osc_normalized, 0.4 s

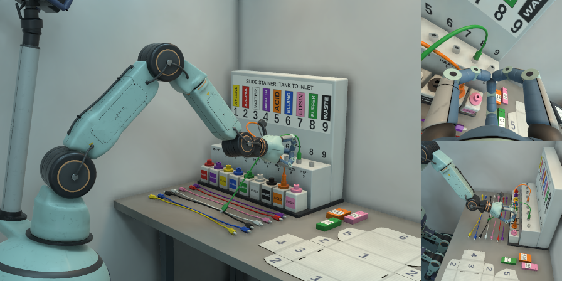R 704 -100 210, 97 -1 -24, 0 -100 4, 5, tips 0 -11 133, 9 5 133, -9 5 132. Base. Camera -595 -1218 610, 63 75 -21, 76 -65 0

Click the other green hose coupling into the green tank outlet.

[-0.114, -0.038, 0.006, -0.003, 0.017, 0.014, 0.92, 0.000, 0.000, 0.000, 0.000, 0.000, 0.000, 0.000, 0.000, 0.000, 0.000, 0.000, 0.000]
